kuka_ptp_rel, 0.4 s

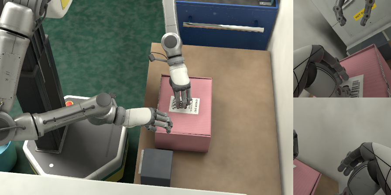R joints -14 57 -21 124 151 32 -96, 488 -344 990, 60 8 -80, 80 0 60, 48, tips 13 19 134, 25 83 136, 7 83 135, -11 83 131. L joints 55 17 -98 69 -41 -6 108, 542 -181 915, 14 -31 -94, -35 87 -34, 13, tips 16 -36 134, 25 -65 136, 6 -66 135, -11 -66 131. Torso joints 945. Base. Camera 554 -1181 2315, -8 58 -81, 99 13 0

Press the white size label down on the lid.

R: PTP_REL {A1 -0.03, A2 -0.04, A3 0.00, A4 -0.02, A5 -0.06, A6 -0.03, A7 0.01}
R: GRIP(47.7)
L: PTP_REL {A1 1.40, A2 0.65, A3 -3.05, A4 2.90, A5 -1.02, A6 -3.14, A7 3.31}
L: GRIP(34.5)
